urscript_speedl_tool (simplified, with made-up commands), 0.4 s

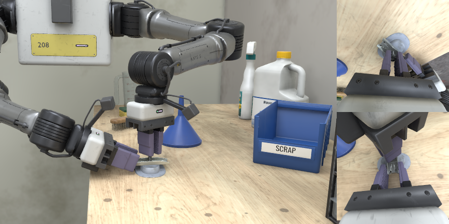R -77 251 748, 90 39 18, 20 0 -98, 27. L -34 228 757, 0 100 0, -71 0 -71, 13. Camera 277, 0 19 98, 100 -2 0

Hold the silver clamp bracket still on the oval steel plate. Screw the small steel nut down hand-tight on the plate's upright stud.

right: speedl(in_tool([0.000, 0.000, 0.000, 0.00, 0.00, 0.00]), a=5)
right: rq_move(196)
left: speedl(in_tool([-0.003, -0.004, 0.013, -0.01, 0.00, 1.41]), a=5)
left: rq_move(230)
